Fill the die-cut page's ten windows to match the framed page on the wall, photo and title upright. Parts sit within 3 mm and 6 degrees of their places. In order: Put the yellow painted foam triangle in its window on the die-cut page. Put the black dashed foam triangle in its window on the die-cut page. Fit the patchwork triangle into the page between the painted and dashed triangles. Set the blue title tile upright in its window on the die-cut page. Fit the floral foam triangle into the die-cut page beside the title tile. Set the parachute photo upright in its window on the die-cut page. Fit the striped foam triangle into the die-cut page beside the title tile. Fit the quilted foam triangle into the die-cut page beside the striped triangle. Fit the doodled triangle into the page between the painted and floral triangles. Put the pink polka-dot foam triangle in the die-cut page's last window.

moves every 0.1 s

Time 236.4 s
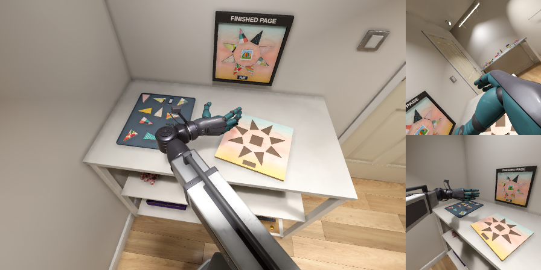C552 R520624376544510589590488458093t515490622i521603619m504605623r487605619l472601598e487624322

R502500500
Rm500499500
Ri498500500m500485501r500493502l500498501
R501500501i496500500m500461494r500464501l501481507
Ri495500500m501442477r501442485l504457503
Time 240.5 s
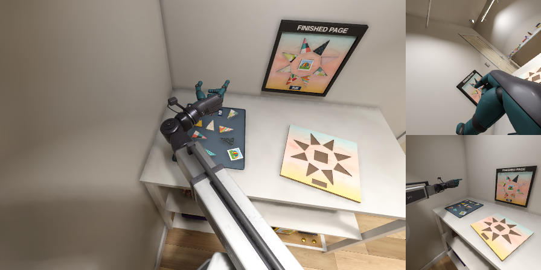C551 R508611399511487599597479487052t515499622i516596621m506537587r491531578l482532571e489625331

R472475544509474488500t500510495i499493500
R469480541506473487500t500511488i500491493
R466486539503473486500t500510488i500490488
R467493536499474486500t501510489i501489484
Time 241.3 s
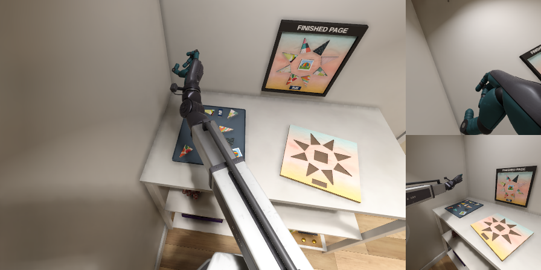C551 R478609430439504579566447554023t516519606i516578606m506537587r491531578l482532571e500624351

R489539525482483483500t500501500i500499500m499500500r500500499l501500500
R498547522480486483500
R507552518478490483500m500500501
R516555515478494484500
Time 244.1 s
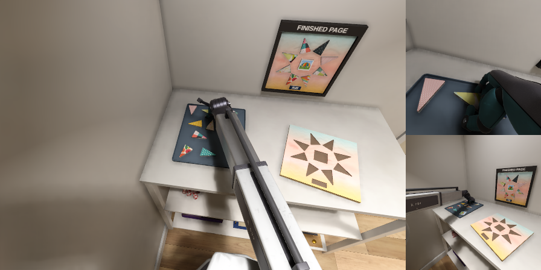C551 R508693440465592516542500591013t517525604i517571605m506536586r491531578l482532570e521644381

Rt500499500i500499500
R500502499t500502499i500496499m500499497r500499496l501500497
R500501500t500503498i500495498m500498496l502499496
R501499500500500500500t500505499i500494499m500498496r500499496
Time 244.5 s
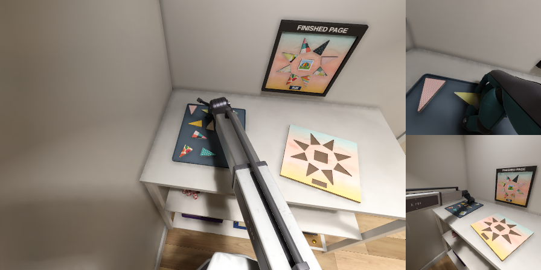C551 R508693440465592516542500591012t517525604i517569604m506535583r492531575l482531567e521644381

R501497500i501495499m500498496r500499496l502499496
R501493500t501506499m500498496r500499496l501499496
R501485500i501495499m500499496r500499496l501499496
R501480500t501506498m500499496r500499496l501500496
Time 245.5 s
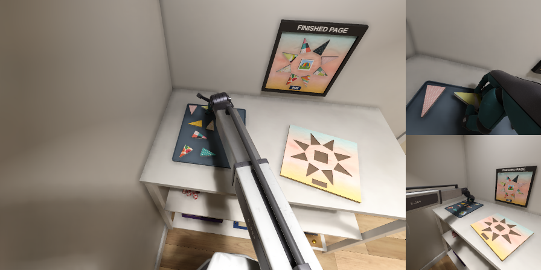C551 R508686440465592516542500591010t518526604i518569605m507532572r492528565l483531557e521638381

R502499500
Rm500501498r500501498
hold
hold
R518493491503503495500
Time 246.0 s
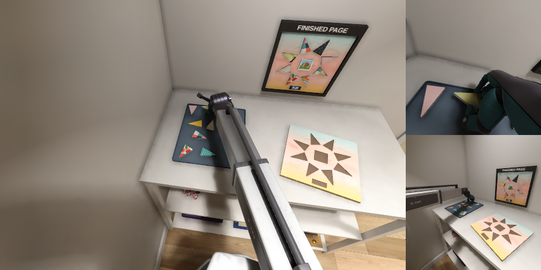C551 R508686440465592516542500591010t518526605i518569605m507532570r492529564l483531556e521638381

R536487482507507490500
R548489476509509487500
R554496473510509485500
R557500471508509486500
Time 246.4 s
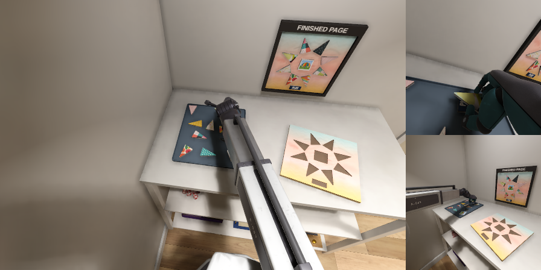C551 R528682431485594531550480584010t518526605i518569605m507533570r492529564l483531556e528638366

R557500472505509488500
R558500472502509493500
R559500471500508497500
R559500471499508498500
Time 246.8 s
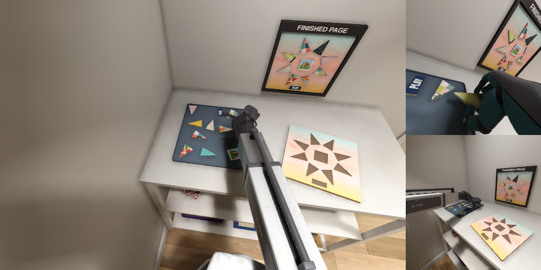C551 R554682418500593536558471576010t518526605i518569605m507533570r492529564l483531556e542640353

R558500472499508498500
R558500472499507499500
R559500471498507500500
R560500471498507504500
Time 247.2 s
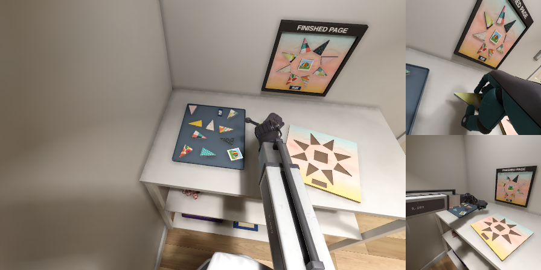C551 R576682407504594534564471571010t518526605i518569605m507533570r492529564l483531556e559640342

R559500471497506509500
R560501471497505514500
R560501471498504519500
R553500474499503520500
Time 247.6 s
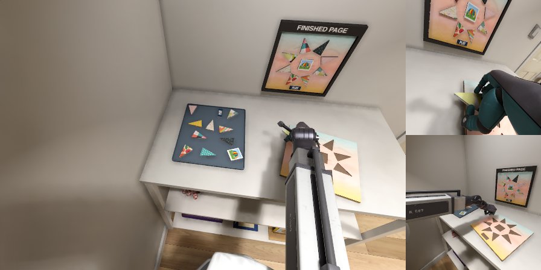C551 R602683394491595531574486566010t518526605i518569605m507533570r492529564l483531556e585636333

R542500480500503517500
R524500489500502510500
R508500497
R501500500500500500500
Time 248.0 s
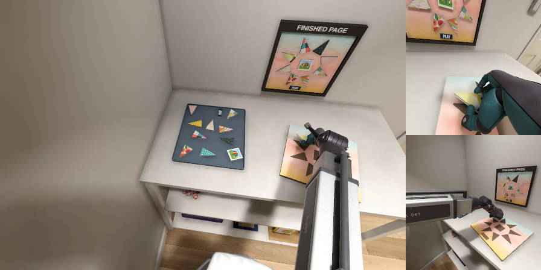C552 R617684386473591532578502563010t518526605i518569605m507533570r492529564l483531556e600636328

hold
hold
R500507500
R500514499499501500500
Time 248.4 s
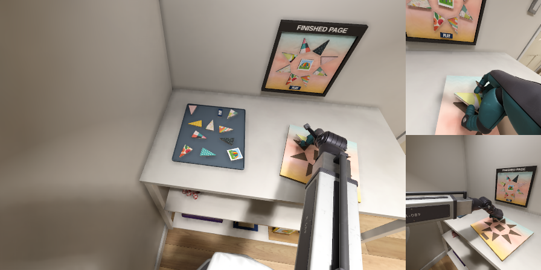C552 R617685386473591532578501563010t518526605i518569605m507533570r492529564l483531556e600637328

R499516498
R499515498
R500511499
R501507500t500504498i500496498
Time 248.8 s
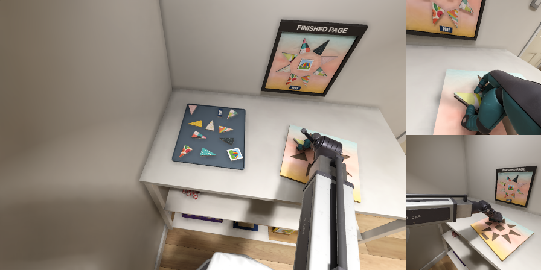C552 R617691385473591531578502562010t518526605i518569605m507533570r492529564l483531556e599642328

Rt500501499i500499499
Rt500499500i500501500r500500501
Rr500500501
Rt500499500i500501500r500500499
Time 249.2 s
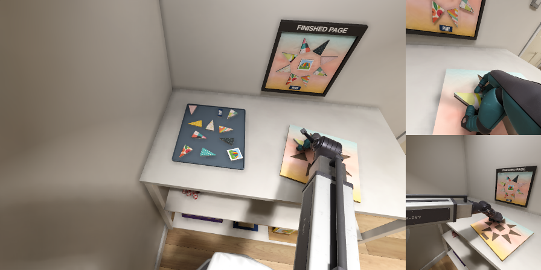C552 R617692385473591531578502562012t518525605i518570605m507533570r492529565l483531557e599643328

Rt500499500r500500499
Rt500497501i500503500
Rt499496501i500503500
Rt499497500m500500504r500500503l500500502
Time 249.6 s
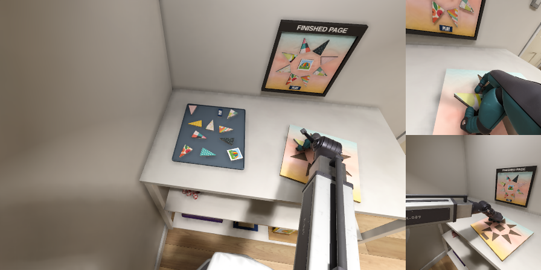C552 R617692385473591531578502562017t517521605i518573605m507533570r493529564l483531557e599643328

Rt499499500i499501500m500502510r500499505l500499506
R500500500m500501511r499501509l500500506
R496500502m499502510l500501509
R492500503m499502506r499502505
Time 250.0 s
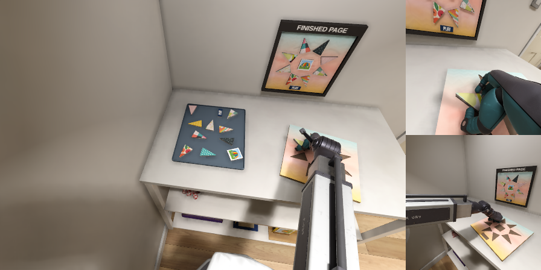C552 R615692385473591531578502562018t517521605i517574605m506534582r492530573l483531565e598643328

R494500500m500502504r500501503l500501506
R498501497m500501502r500501502l500501502
R500501496l500501502
R501500496
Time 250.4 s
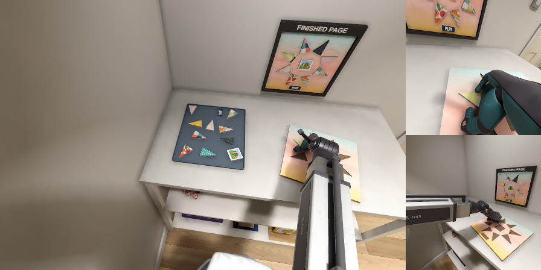C552 R614692384473591531578501562019t517521605i517574605m506535585r492531576l482532568e597643327

Rl500500501
hold
R501498502
R502494501
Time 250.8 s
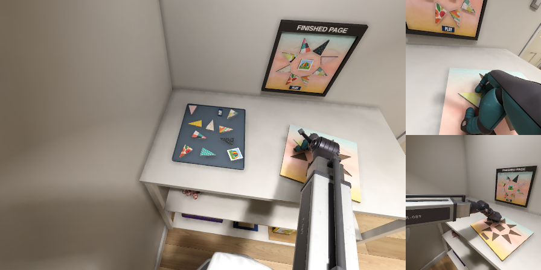C552 R614691384473591531578502562019t517521605i517574605m506535585r492531576l482532568e597642327

R504489493l500500501
R506487485m500501501r500500501l500500502
R504492488m500501502
R502497496
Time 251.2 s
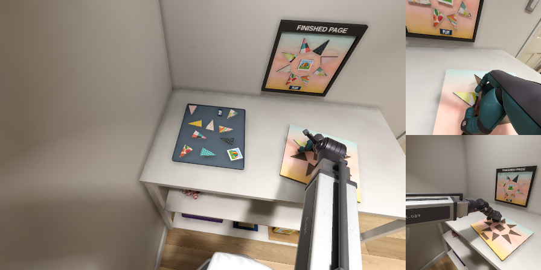C552 R616687380473591531578502562019t517521605i517574605m506536586r492531578l482532570e597639323

Rl500501501
hold
R498499501500500499500t500499500i500502500
R483492502499498494500
R467487504499496489500
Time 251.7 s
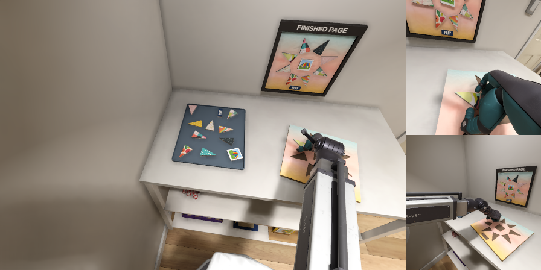C552 R614686380475592531578500562020t517521605i517575605m506536586r492531578l482532570e594637323

R453490506499493493500
R445497508499491501500
R443500509499489505500
R443500510499489506500
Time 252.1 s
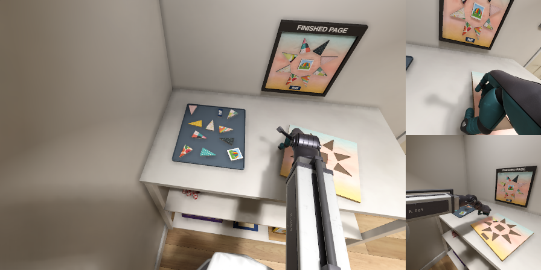C551 R591682384478594527570496572021t517520605i517576605m506536587r492531578l482532570e576634325

R443500510498489504500
R442500509499490501500
R442500507500490500500
R442500506499490499500
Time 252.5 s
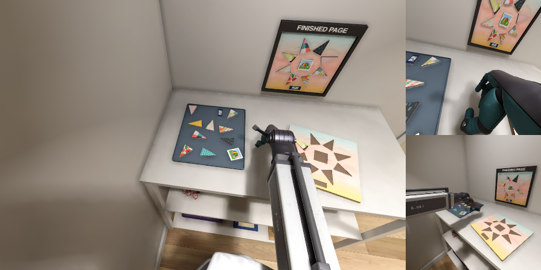C551 R562682388471594521556499583021t517520605i517576605m506536587r492531578l482532570e560633328

R441500505500490498500
R443502503500490499500
R456510502499492501500
R471517502499494502500
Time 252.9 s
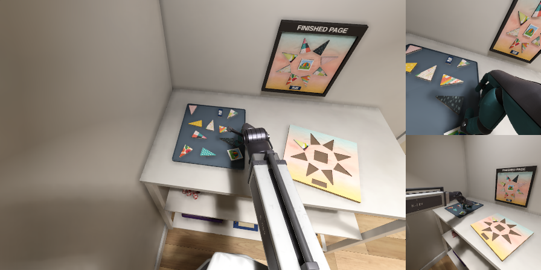C551 R538683389471595516545499589021t517520605i517576605m506536587r492531578l482532570e544634330

R486512501
R497504500
hold
hold
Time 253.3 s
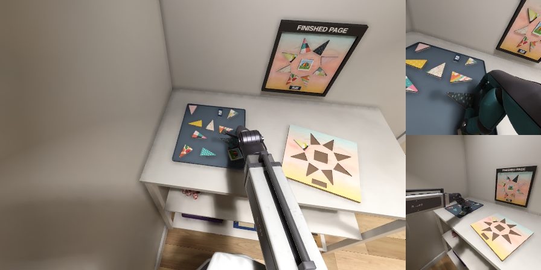C551 R534687389470594515542499591021t517520605i517576605m506536587r492531578l482532570e542637330

R494506507499500501500
R488512512
R491513509500500501500
R498512502t500502500i500498500
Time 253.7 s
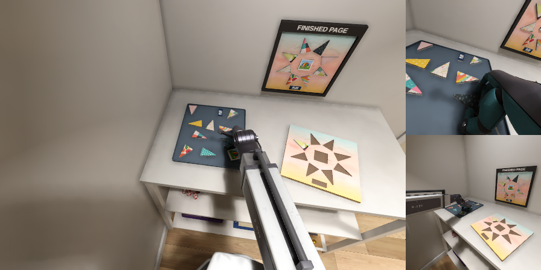C551 R530691392469594514542501591021t517520605i517576605m506536587r492531578l482532570e539640334

R502509500t500504499i500495500
R502506500
Rt500503499i500495500
Rt500503499i500495500
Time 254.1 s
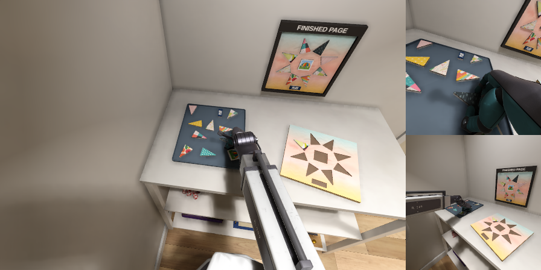C551 R530693392469594515542500591015t517524604i517571605m506536587r492531578l482532570e539642334

hold
Rt500499500i500500501
Rt500501500i500498500m500500499r500500499l501500500
R501501500t501504499i501495498m500498496r500499496l501499496
Rl502499496
R501499500t501505498i501494498m500498496r500499496
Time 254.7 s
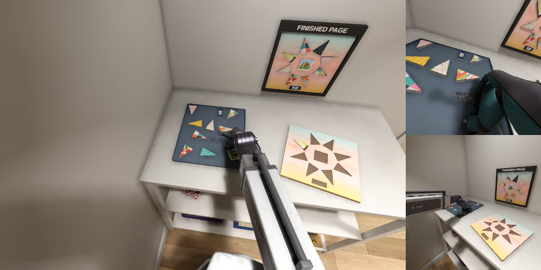C551 R530693392469594515542500591013t517525604i518570604m506535584r492531576l482532568e539642334

R501496500m500498496r500499496l502500496
R501493500m500498496r500499496l501499496
R501486500m500499496r500499496
R501481500m500499496r500499496l501499496
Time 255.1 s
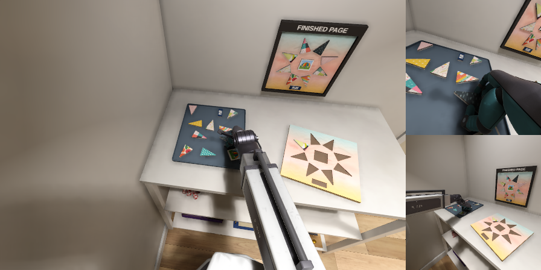C551 R530690392469594514542500591011t518525604i518569604m506533579r492529571l483531563e539639334

R502486501t499505498m501499496r500499496l501500496
Rm501499496r500499496
Rm500499496r500499496l500500498
R501500500
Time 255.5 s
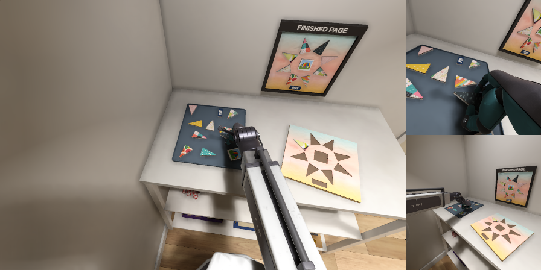C551 R530686392469594514542500591010t517525604i518569604m507532574r492528567l484530558e540636334

R503500500500502499500m500500497r500500497l500501499
R517497499501509495500
R532494498502517491500
R541495497503521490500m500501498r499501498
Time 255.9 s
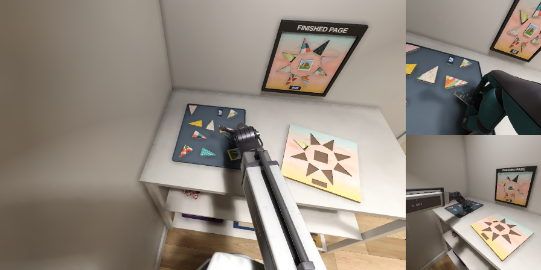C551 R538685392477596519554496584010t517525604i518569604m507532571r492528565l483531557e539635332

R545499497504523490500
R547500497504525492500
R548500497504526494500
R550500497504526497500
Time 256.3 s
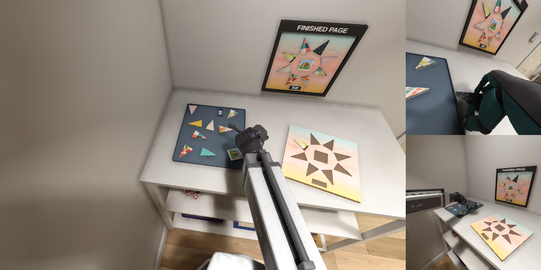C551 R558684391497596529579485559010t517525604i518569604m507532570r492529565l483531557e542638332

R552500497503526500500
R553500497502526502500
R553500497501526504500
R554500497501526504500
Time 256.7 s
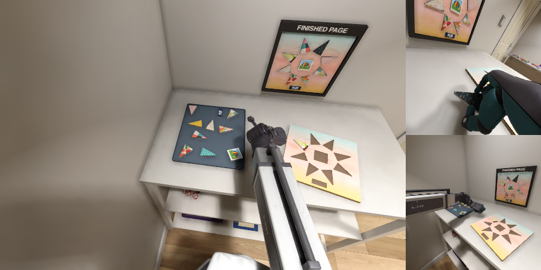C551 R581684389505595532596486524010t517525604i518569604m507533570r492529565l483531557e552638339

R554500498501526504500
R553501497502526505500
R553501497502526505500
R553500497501526505500
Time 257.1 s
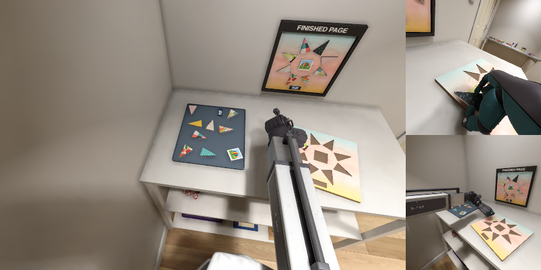C551 R604685388510594532599494486010t517525604i518569604m507533570r492529565l483531557e567637349

R553500497501526505500
R553500498501526504500
R553500498500526504500
R552500498500526502500
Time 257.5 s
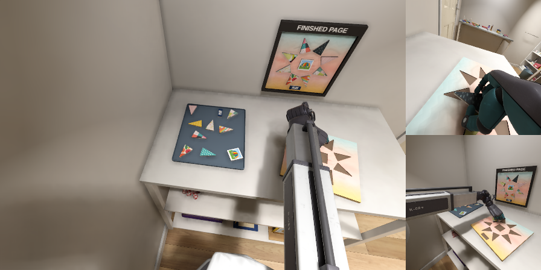C552 R629686385515595528585502448010t517525604i518569604m507533570r492529565l483531557e588636360

R550501498501525500500
R543507498502521499500
R534512498502517499500
R520508499501510499500
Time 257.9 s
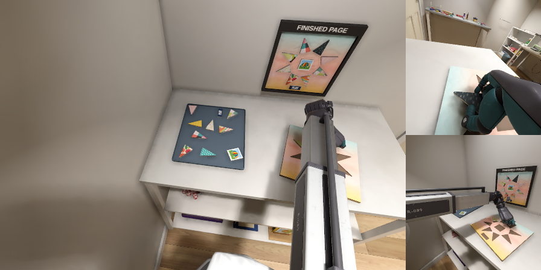C552 R648689384524594524564503423010t517525604i518569604m507533570r492529565l483531557e605639369

hold
hold
hold
hold
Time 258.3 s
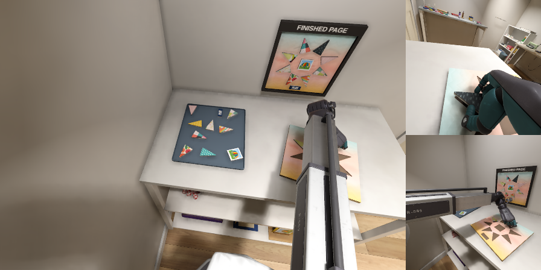C552 R649689384525594523562503421010t517525604i518569604m507533570r492529565l483531557e607640370

R501501500
hold
R500501500
R500501500
